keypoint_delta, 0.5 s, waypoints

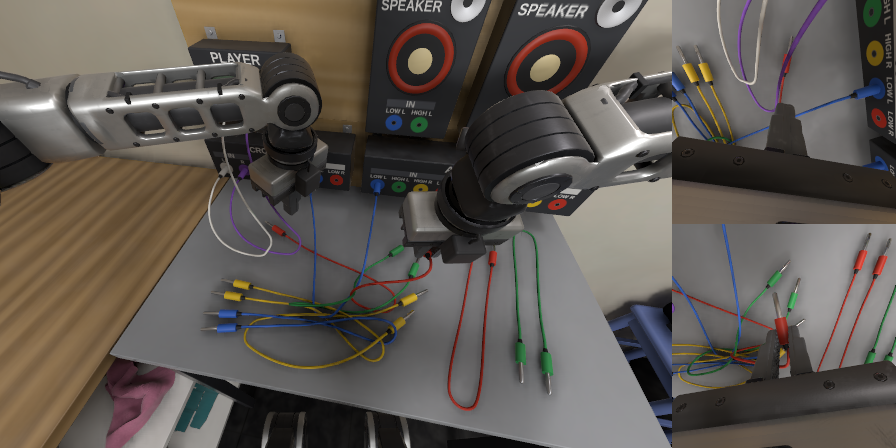R 132 306 219, 0 96 28, 100 -1 2, 12. L -79 326 325, -14 98 14, 64 -2 77, 0. Base. Head 0 49. Camera 1243, 0 75 66, 100 0 0

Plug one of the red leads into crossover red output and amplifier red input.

R521486516514500500490500500 L522581488446478534446478534 B500500500
